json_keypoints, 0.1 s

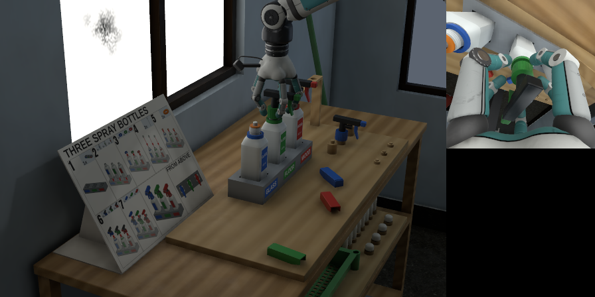R 675 -16 218, 0 -1 -100, -46 -89 1, 56, tips 0 -36 146, 35 -11 146, 22 30 146, -20 28 146, -32 -13 146. Base. Camera -51 1645 882, 43 -81 -40, -88 -47 1
{"arm": {"points": [675.2, -15.4, 338.0, 692.1, 17.6, 217.7, 657.5, -49.7, 218.2], "thumb": [0.0, -35.5, 145.9], "index": [34.9, -11.2, 146.1], "middle": [22.1, 29.7, 146.3], "ring": [-20.3, 28.4, 146.0], "little": [-31.9, -12.7, 145.7]}, "base": [0.0, 0.0, 0.000]}

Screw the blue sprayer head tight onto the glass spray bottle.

{"arm": {"points": [675.4, -15.1, 338.2, 692.8, 18.9, 217.9, 657.3, -50.4, 218.4], "thumb": [0.0, -36.9, 146.0], "index": [35.7, -11.3, 146.5], "middle": [22.6, 30.2, 147.0], "ring": [-21.7, 29.9, 146.7], "little": [-34.9, -11.6, 146.7]}, "base": [0.0, -0.1, 0.000]}
